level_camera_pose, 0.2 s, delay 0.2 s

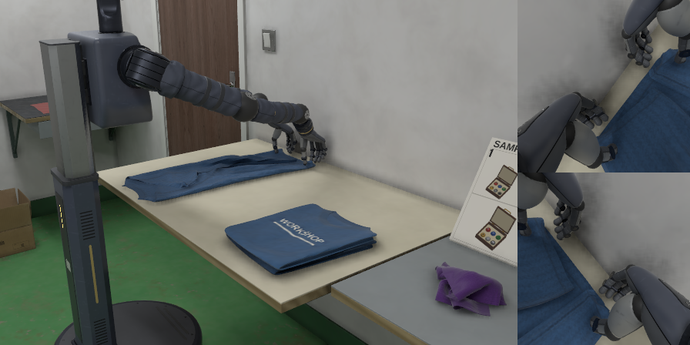R 180 664 2087, -3 100 -5, 60 6 80, 40, tips 15 20 124, 21 74 126, 4 74 125, -12 75 122, -28 77 109. L 87 664 2224, -5 100 -1, -97 -5 -24, 40, tips 15 -20 124, 21 -74 126, 4 -74 126, -13 -75 122, -27 -76 109. Base. Camera 1489, -1 32 95, 100 2 0
R545666772497600495560506580040t500500500i500500500m500500500r500500500l500500500 L522666806495600499403495476040t500500500i500500500m500500500r500500500l500500500 B500500500

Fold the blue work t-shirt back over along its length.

R545667772497600495560506580040 L522667806494600498403494476040
